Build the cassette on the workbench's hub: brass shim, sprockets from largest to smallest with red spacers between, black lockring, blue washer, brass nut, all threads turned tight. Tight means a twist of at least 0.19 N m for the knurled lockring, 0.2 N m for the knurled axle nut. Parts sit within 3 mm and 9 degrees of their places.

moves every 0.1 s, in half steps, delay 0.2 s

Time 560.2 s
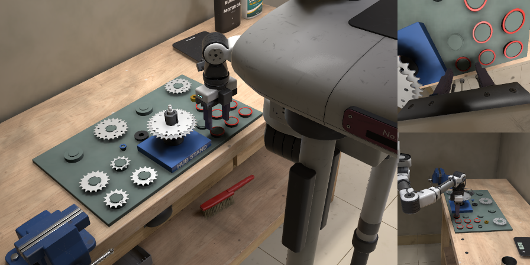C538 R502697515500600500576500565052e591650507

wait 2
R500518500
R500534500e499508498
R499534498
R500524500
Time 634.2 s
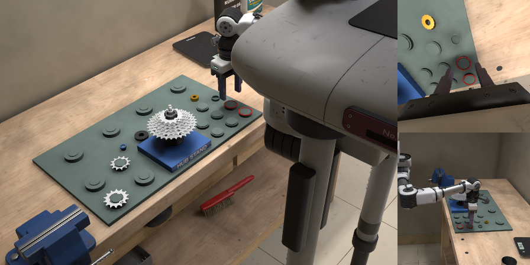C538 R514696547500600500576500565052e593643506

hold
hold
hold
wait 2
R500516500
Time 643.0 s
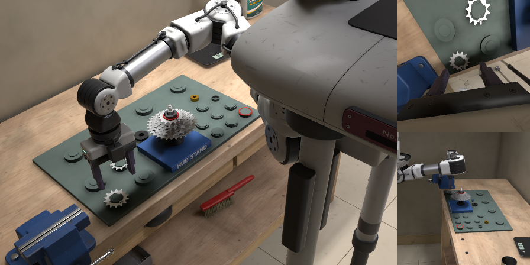C538 R440691453501600500581499559072e506621513

R500510500
R500506500
hold
hold
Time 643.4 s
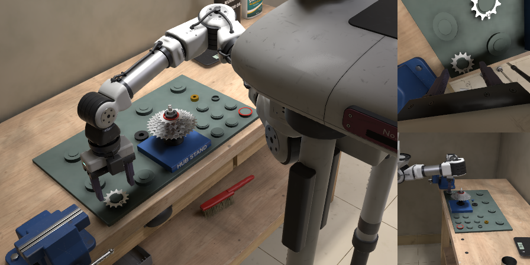C538 R439696452500600500581500558072e504624513

hold
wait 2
R496518502
R494534502
R496534502
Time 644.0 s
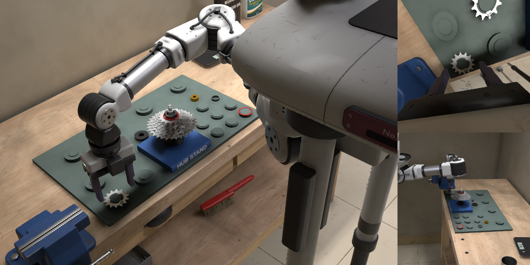C538 R439697452500600500581500558072e504624513

R498524501
R500514500
R500508500
hold
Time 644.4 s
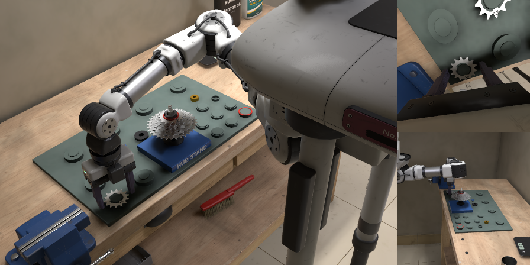C538 R438703452500600500581500558072e502628513

hold
R500500500500500500468
hold
hold
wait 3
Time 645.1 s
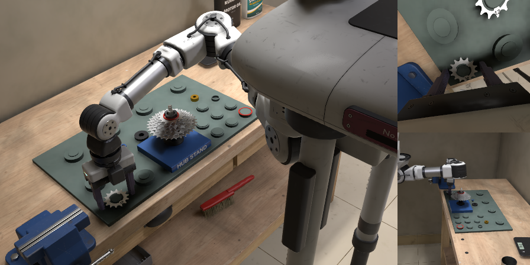C538 R438704452500600500581500558071e502628513

R500496500
R501478502e503482497
R505456507e513472499
R518440527e541464509
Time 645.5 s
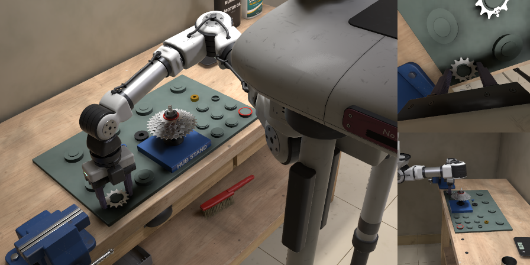C538 R438704452500600500581500558059e502628513

R531434550
R542430565
R549430571
R550432574
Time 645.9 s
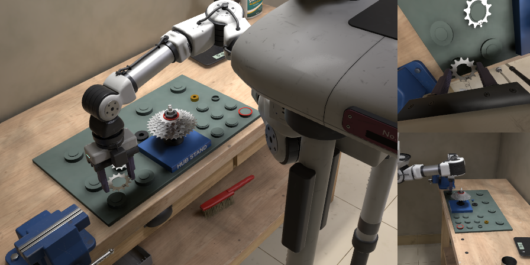C538 R443691459500600500581501558059e515620516

R550432574e592474507
R550432574
R551434576
R555444579
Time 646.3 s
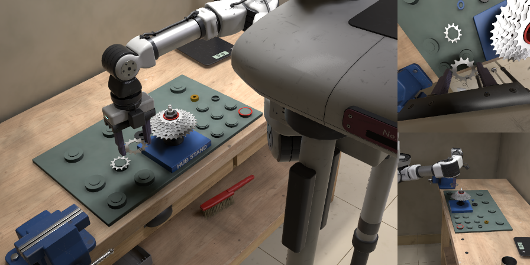C538 R453678473500600499581501558059e531616518

R557458585502500499500e586498494
R556482583e579508493
R550504573e567516494
R531530548e543524499
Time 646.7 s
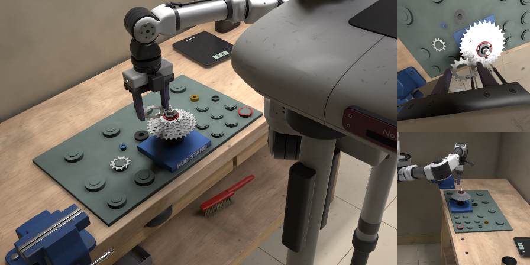C538 R465666490500600500581500558059e550615518

R514542522e520522502
R505538507
R503528501
R500516500
